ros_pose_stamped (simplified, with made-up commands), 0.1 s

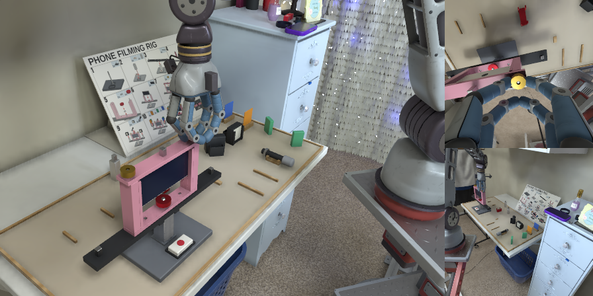R 782 -90 1068, -5 9 -99, -89 -45 0, 18, tips 18 -17 146, 18 17 146, -18 6 142, -18 -6 142. Base. Camera 940 519 1429, -28 -80 -52, -96 28 7
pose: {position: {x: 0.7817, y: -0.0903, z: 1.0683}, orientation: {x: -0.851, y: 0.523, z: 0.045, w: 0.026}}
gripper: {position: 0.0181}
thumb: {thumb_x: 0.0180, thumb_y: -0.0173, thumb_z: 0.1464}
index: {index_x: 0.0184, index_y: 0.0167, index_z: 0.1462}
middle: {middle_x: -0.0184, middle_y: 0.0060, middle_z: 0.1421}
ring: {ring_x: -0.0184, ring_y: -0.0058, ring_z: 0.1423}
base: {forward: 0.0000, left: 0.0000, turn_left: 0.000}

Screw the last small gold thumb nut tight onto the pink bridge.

pose: {position: {x: 0.7873, y: -0.0904, z: 1.0683}, orientation: {x: -0.756, y: 0.653, z: 0.037, w: 0.033}}
gripper: {position: 0.0034}
thumb: {thumb_x: 0.0185, thumb_y: -0.0033, thumb_z: 0.1405}
index: {index_x: 0.0184, index_y: -0.0020, index_z: 0.1383}
middle: {middle_x: -0.0184, middle_y: -0.0015, middle_z: 0.1384}
ring: {ring_x: -0.0184, ring_y: 0.0014, ring_z: 0.1382}
base: {forward: -0.0001, left: 0.0001, turn_left: 0.000}
